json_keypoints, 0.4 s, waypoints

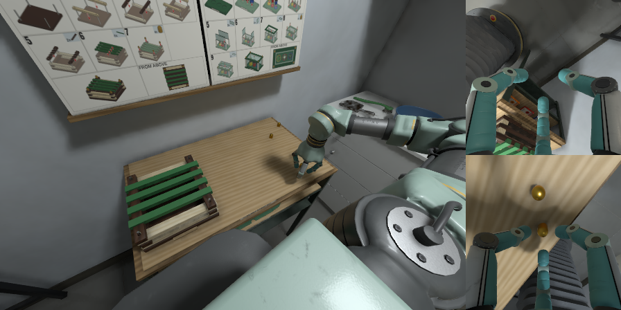R 283 -518 187, 0 0 -100, -99 11 0, 39, tips 0 -28 146, 24 14 146, -24 14 146. L 301 401 297, 0 0 -100, 29 96 0, 49, tips 0 33 147, 28 -17 146, -28 -16 147. Base. Head -34 46. Camera 90 -46 715, 57 -39 -72, -57 -82 0
{"right": {"points": [283.5, -517.9, 307.5, 312.7, -521.2, 187.4, 253.9, -514.9, 187.5], "thumb": [0.0, -27.9, 146.1], "index": [23.8, 13.7, 146.5], "middle": [-23.7, 13.6, 146.4]}, "left": {"points": [300.5, 401.7, 417.3, 310.7, 434.3, 297.1, 290.3, 368.1, 297.4], "thumb": [0.0, 32.8, 146.7], "index": [28.3, -16.6, 146.4], "middle": [-28.0, -16.3, 146.9]}, "base": [0.0, 0.0, 0.000], "head": [-0.601, 0.798]}

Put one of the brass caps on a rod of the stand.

{"right": {"points": [284.4, -518.0, 292.9, 310.1, -521.0, 172.9, 258.5, -515.4, 172.9], "thumb": [0.0, -23.9, 146.1], "index": [20.8, 11.7, 146.5], "middle": [-20.7, 11.6, 146.4]}, "left": {"points": [300.2, 401.6, 417.4, 310.1, 434.3, 297.2, 290.2, 368.1, 297.5], "thumb": [0.0, 33.4, 146.9], "index": [28.4, -16.6, 147.0], "middle": [-29.2, -16.8, 146.9]}, "base": [0.1, 0.1, 0.000], "head": [-0.588, 0.788]}
